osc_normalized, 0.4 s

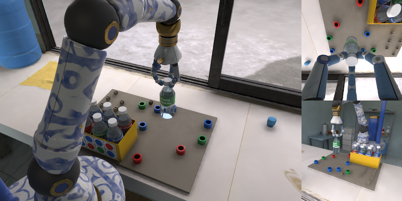R 529 48 266, 1 0 -100, 23 97 0, 24, tips 0 -21 146, 18 10 146, -17 10 146. Base. Camera -18 -388 748, 56 54 -63, 67 -74 -3

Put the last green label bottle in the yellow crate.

[-0.220, 0.481, 0.262, 0.000, 0.000, 0.000, 0.86, 0.000, 0.000, 0.000, 0.000, 0.000, 0.000, 0.000, 0.000, 0.000, 0.000, 0.000, 0.000]
